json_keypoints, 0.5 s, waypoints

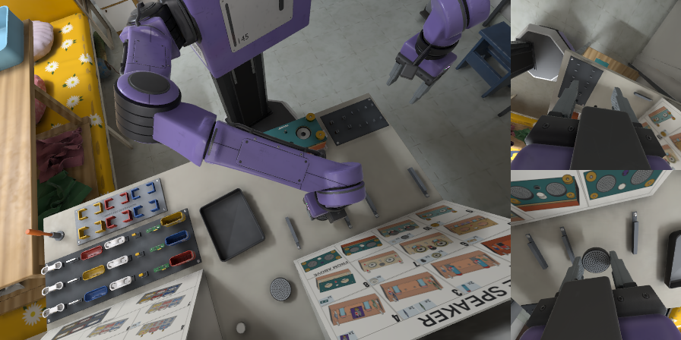R 587 -137 58, 1 0 -100, -22 -98 0, 50. L 466 198 141, 0 0 -100, 100 5 0, 63. Base. Camera 643 -291 685, -36 11 -93, 54 83 -11
{"right": {"points": [585.5, -137.2, 178.2, 594.4, -102.9, 58.3, 578.9, -171.5, 58.1]}, "left": {"points": [466.3, 198.0, 260.9, 507.4, 199.8, 140.8, 424.5, 196.0, 141.0]}, "base": [0.0, 0.0, 0.000]}

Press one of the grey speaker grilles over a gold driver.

{"right": {"points": [393.8, -134.2, 248.3, 400.6, -104.9, 128.3, 387.4, -163.7, 128.3]}, "left": {"points": [465.8, 198.0, 261.3, 507.0, 199.8, 141.2, 424.2, 196.0, 141.4]}, "base": [0.0, 0.1, 0.000]}
